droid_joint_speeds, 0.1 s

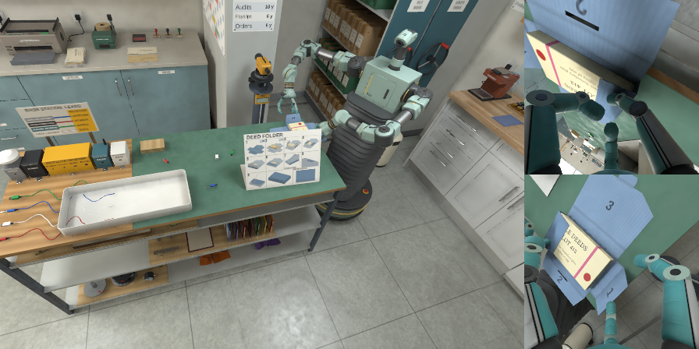R joints 62 88 -78 113 -94 58 -72, 411 -395 96, 30 42 -86, -20 -85 -49, 128, tips 0 -99 137, 39 22 147, -63 35 146. L joints 78 6 -105 108 -150 66 -146, 412 -159 40, 23 -48 -85, -38 76 -53, 9, tips 0 0 146, 17 -9 108, -16 -10 108. Torso joints 383. Base. Camera 1660 519 1162, -51 -43 -74, -72 69 10

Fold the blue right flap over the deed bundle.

[-0.08, -0.02, -0.02, -0.07, 0.06, -0.08, -0.08, 0.10, 0.000, 0.000, 0.000, 0.000, 0.000, 0.000, 0.000, 0.000, 0.000, 0.00, 0.00, 0.00, 0.00, 0.00, 0.00, 0.00, 0.92, 0.000, 0.000, 0.000, 0.000, 0.000, 0.000, 0.000, 0.000, 0.000, 0.000, 0.000, 0.000, 0.00]
